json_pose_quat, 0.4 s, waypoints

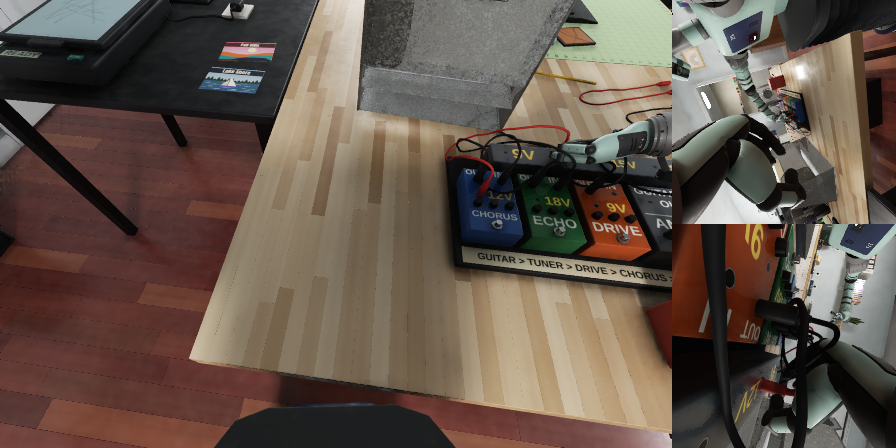R 593 -413 85, 68 44 -59, -46 88 13, 13, tips 14 21 90, 15 56 92, 6 37 61. L 436 369 272, 75 -36 -55, 43 90 -1, 11, tips 14 -23 91, 14 -56 92, 5 -36 62. Base. Head -1 44. Camera 191 -2 474, 54 -2 -84, -2 -100 1
{"right": {"position": [0.593, -0.413, 0.085], "rotation": [0.424, -0.185, 0.872, 0.162], "gripper": 0.013, "thumb": [0.014, 0.021, 0.090], "index": [0.015, 0.056, 0.092], "middle": [0.006, 0.037, 0.061]}, "left": {"position": [0.436, 0.369, 0.272], "rotation": [0.460, 0.191, 0.861, -0.106], "gripper": 0.011, "thumb": [0.014, -0.023, 0.091], "index": [0.014, -0.056, 0.092], "middle": [0.005, -0.036, 0.062]}, "base": [0.000, 0.000, 0.000], "head": [-0.024, 0.769]}

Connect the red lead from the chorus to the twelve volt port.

{"right": {"position": [0.580, -0.421, 0.121], "thumb": [0.014, 0.022, 0.090], "index": [0.014, 0.056, 0.092]}, "left": {"rotation": [0.460, 0.190, 0.861, -0.106], "thumb": [0.014, -0.022, 0.091], "index": [0.014, -0.057, 0.091]}}
